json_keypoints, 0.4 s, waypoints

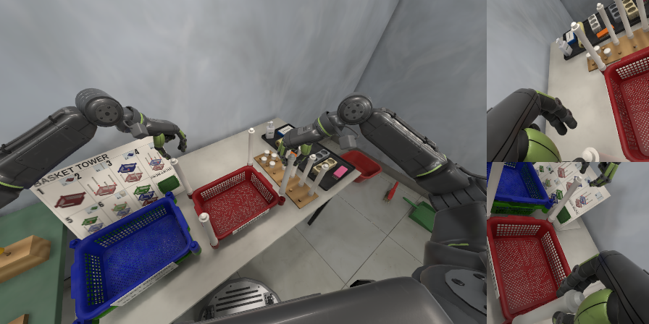R 429 -228 308, 0 0 -100, 42 91 0, 13, tips 15 32 125, 23 60 125, 7 59 126, -10 43 56, -22 42 51. L 526 142 324, -1 0 -100, -67 74 1, 36, tips 15 -21 125, 24 -72 126, 6 -72 125, -10 -40 66, -21 -39 60. Base. Head -10 47. Camera 102 -14 694, 67 -12 -73, -17 -98 0
{"right": {"points": [429.2, -228.0, 427.6, 422.1, -243.3, 307.6, 436.0, -213.3, 307.6], "thumb": [15.0, 31.7, 124.9], "index": [23.3, 60.4, 125.5], "middle": [7.0, 59.2, 125.6], "ring": [-9.9, 43.2, 56.0], "little": [-21.9, 41.9, 50.8]}, "left": {"points": [526.7, 141.5, 443.8, 506.9, 162.7, 324.0, 544.4, 121.0, 323.6], "thumb": [15.2, -21.2, 124.5], "index": [24.2, -72.2, 125.8], "middle": [6.3, -72.4, 125.2], "ring": [-9.8, -40.2, 65.9], "little": [-21.5, -38.7, 59.6]}, "base": [0.0, 0.0, 0.000], "head": [-0.175, 0.820]}

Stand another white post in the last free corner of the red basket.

{"right": {"points": [430.3, -228.3, 428.7, 426.0, -237.8, 308.8, 434.4, -219.6, 308.7], "thumb": [16.1, 49.3, 119.7], "index": [21.6, 51.4, 122.5], "middle": [6.2, 49.5, 121.4], "ring": [-10.2, 42.7, 55.6], "little": [-21.5, 41.8, 51.0]}, "left": {"points": [526.8, 141.3, 443.7, 506.8, 162.7, 323.9, 544.7, 120.7, 323.4], "thumb": [14.8, -21.0, 124.5], "index": [24.4, -72.8, 126.0], "middle": [6.0, -72.4, 125.5], "ring": [-10.7, -40.3, 66.2], "little": [-21.2, -38.6, 59.6]}, "base": [0.0, -0.1, 0.000]}
